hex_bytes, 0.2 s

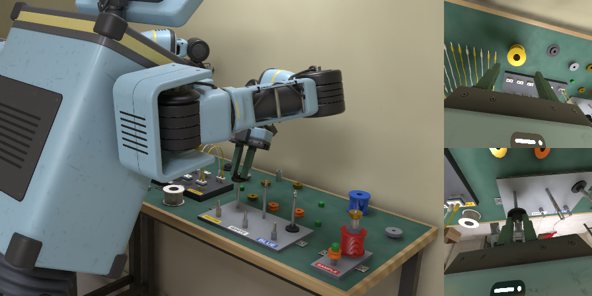R 62 495 1353, -23 91 -35, 84 0 -54, 20. L -72 445 1741, -1 100 0, 73 1 -68, 72. Base. Camera 605, 1 30 95, 100 -3 0

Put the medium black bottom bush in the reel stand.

83380286A800800800FFF800800800800800800587800800800
